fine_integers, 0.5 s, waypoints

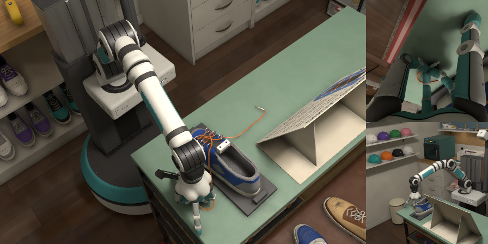R 675 -130 6, 2 0 -100, 34 94 1, 3, tips 0 -8 133, 103 -33 138, 7 9 134, -6 6 133, -100 -32 139. Base. Camera 1087 -420 1114, -48 33 -81, 66 75 -8
67518,-13038,649,5439,30715,99,271,0,-825,13298,10253,-3345,13801,694,868,13403,-587,642,13318,-9954,-3239,13940,0,0,0

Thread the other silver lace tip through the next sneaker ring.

67524,-13020,2652,5342,30164,229,0,0,-423,13018,10169,-3338,13824,346,415,13052,-323,364,13023,-9344,-3068,14282,-1,13,0
